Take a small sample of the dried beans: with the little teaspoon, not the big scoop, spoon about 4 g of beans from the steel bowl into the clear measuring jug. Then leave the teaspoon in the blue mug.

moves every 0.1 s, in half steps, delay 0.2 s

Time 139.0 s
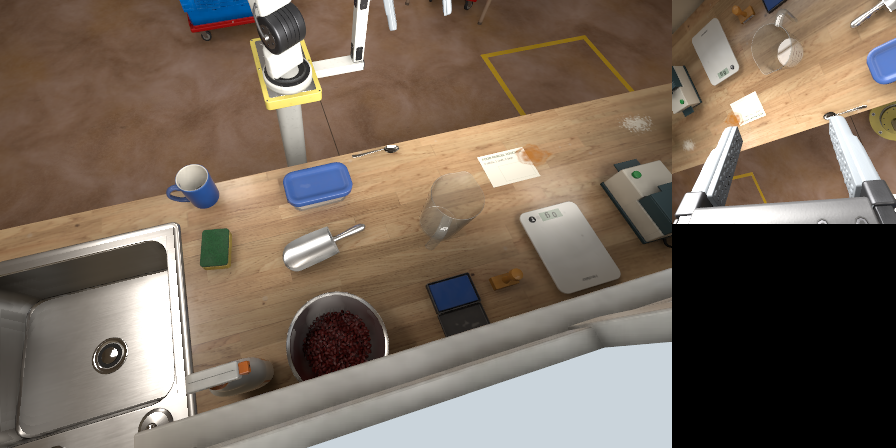C566 R532581369531586460406535504068

hold
R502508500504504498500
R504522502512512494496
R510542506524524489500
R514558508535536485496
R516570511545546482500
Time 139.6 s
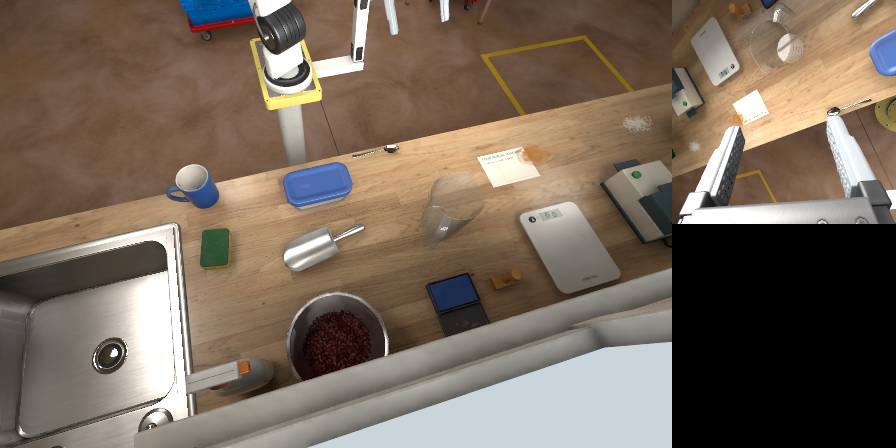C566 R533584369531588464408538512064

R518576513549554480497
R516578513551558482500
R515574516551558484496
R513570516552560486500
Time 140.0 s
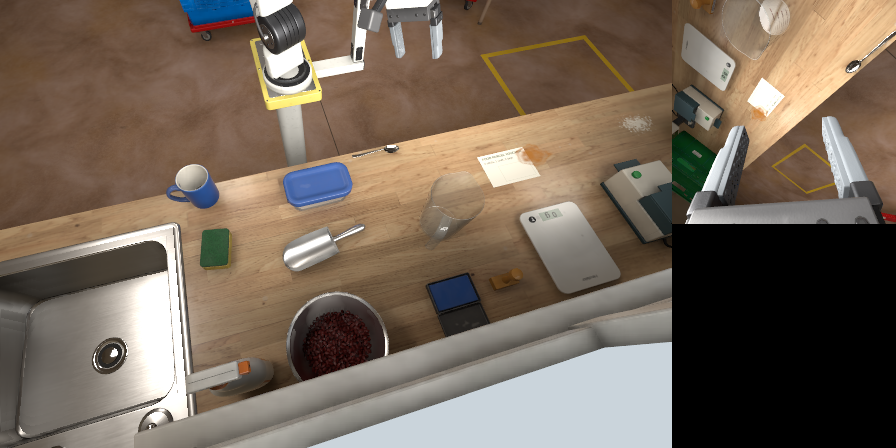C566 R537600371534592482426538555057

R511566516550560488497
R509564516550562492500
R507560516550562494497
R507556516552562496500
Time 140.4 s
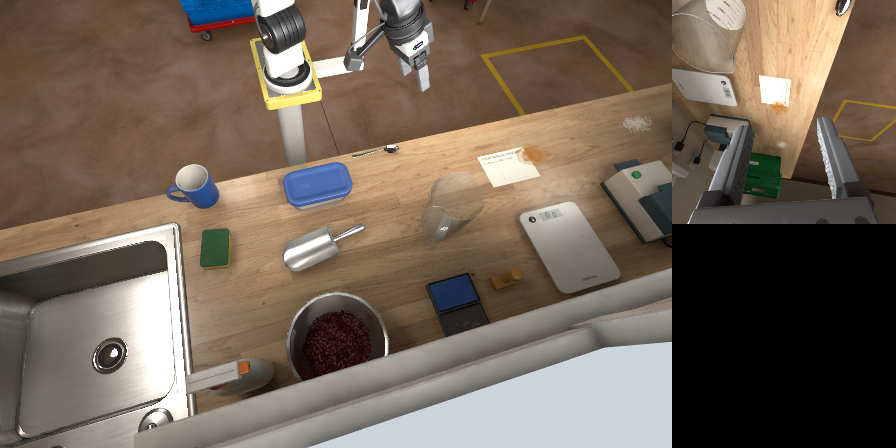C566 R539615375540592501462515591050

R505552516550562496497
R504552514550562498500
R502550514550560500496
R500548512550560502500
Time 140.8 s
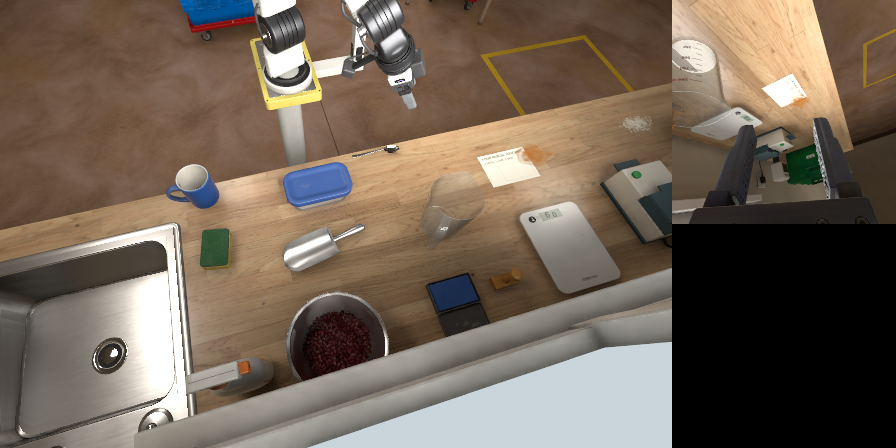C566 R541627378547587515507479598044

R500546510550562504497
R498542510552562506500
R498542510552560506497
R496540508550560508500
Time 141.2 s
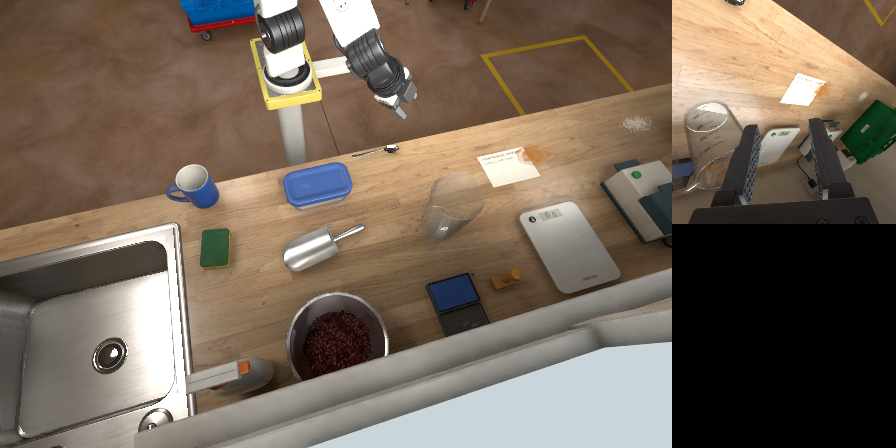C566 R541637380554580524548447570037

R494540508550560508500
R494540508552560508500
R492540506552560510496
R490538506550560510500
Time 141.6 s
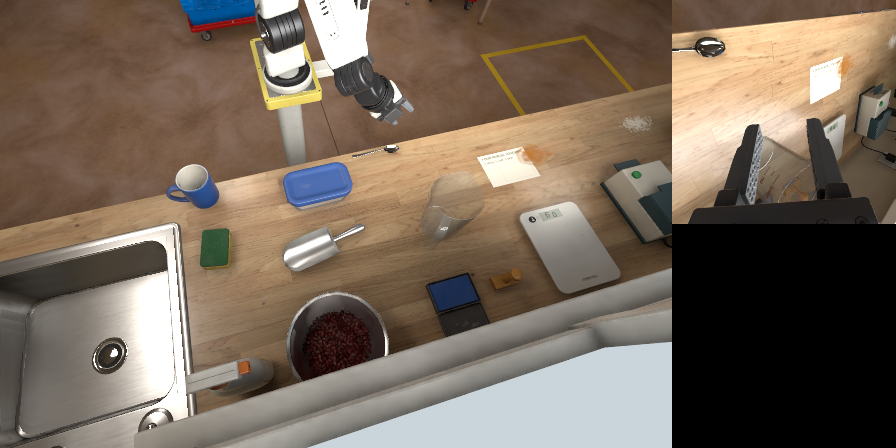C566 R540646382562573528572433519034

R490536506550560510500
R488536504552560512500
R486536504552558512500
R486538506552558510500
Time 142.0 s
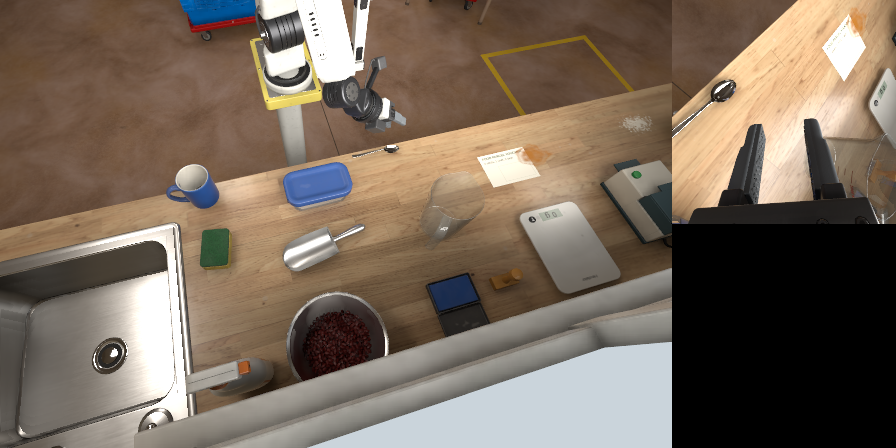C566 R538654384569568526572442460030

R484536507552558510500
R484538507550556512500
R484542507546552512500
R488550510538542509500
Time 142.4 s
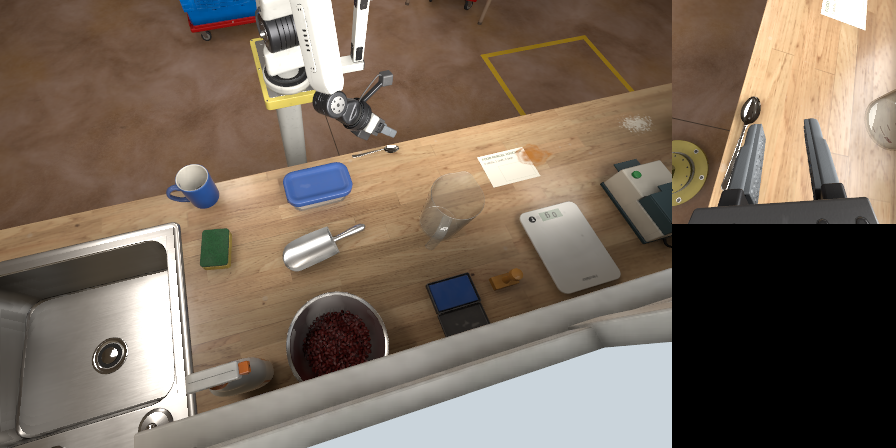C566 R535662385574564521548472417030

R496560514528532505500
R503564516516518503500
R505562516506508502500
R504550514
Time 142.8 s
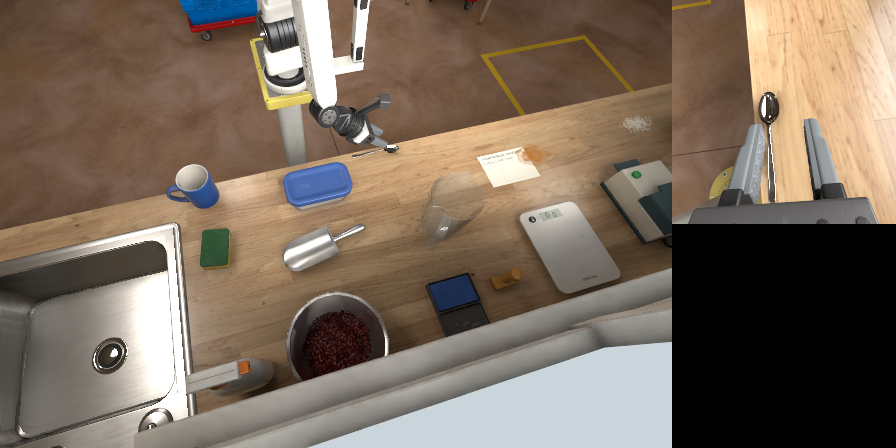C566 R533673387575564516522498402030

R504534512
R502518506
hold
hold
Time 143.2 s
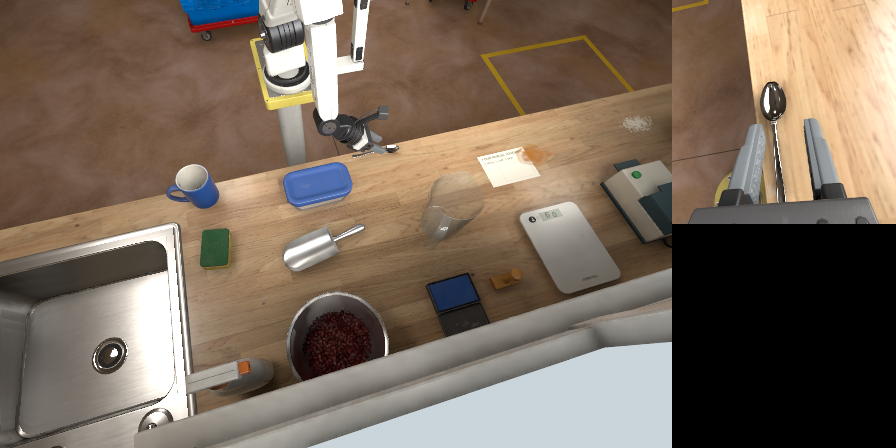C566 R534683390575564515520500402030

R500500500500500502497
R500506502
R500514506500500500494
R500524510
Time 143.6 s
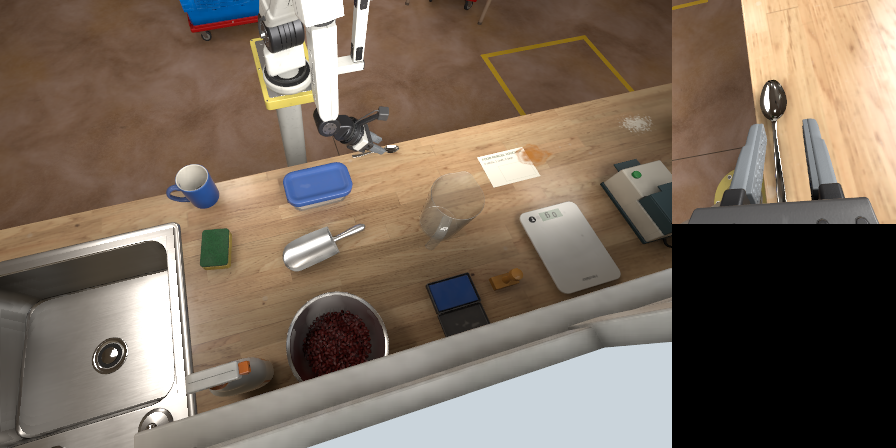C566 R534683390575565515520500402027

R498528512500500500497
R498528510
R498524506
R500516504
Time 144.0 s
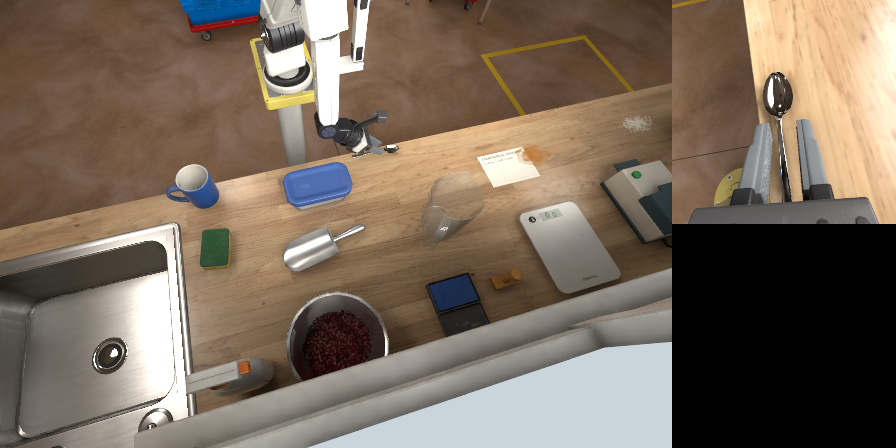C566 R534688392575565515520500402019

R500510502
hold
hold
R500500500
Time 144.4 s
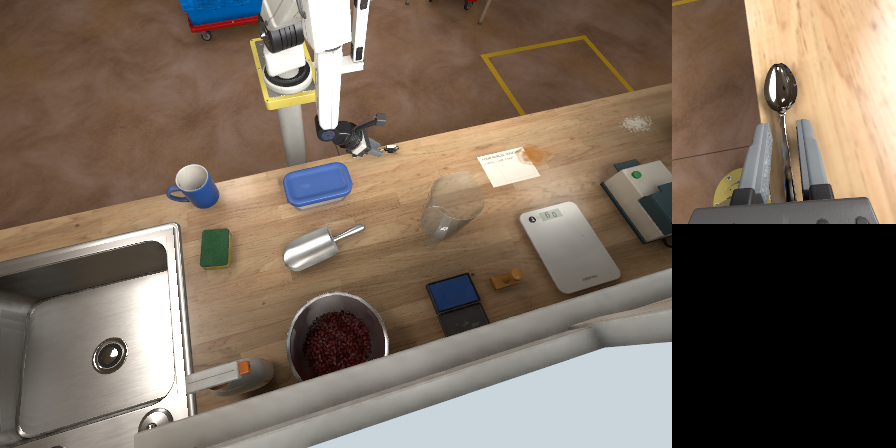C566 R534691393575565515520500402019

R500500500500500500493
hold
R500500500500500500495
hold
R500500500500500500497
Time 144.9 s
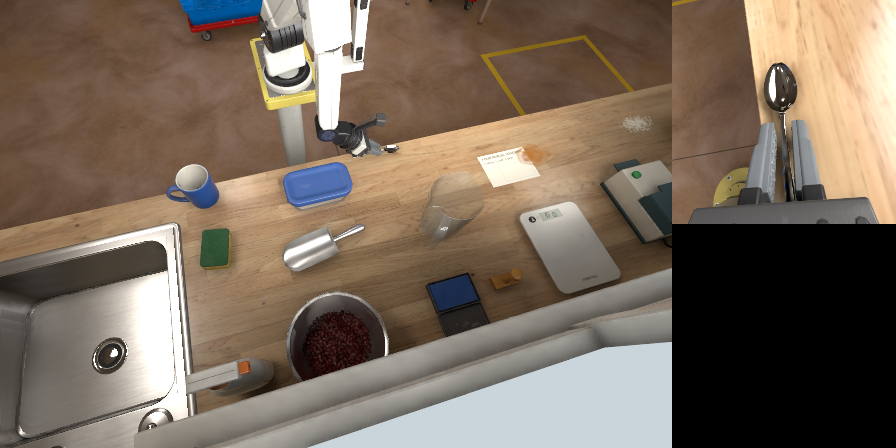C566 R534692393575565515520500402012

hold
hold
R500500500500500500504
R500496500
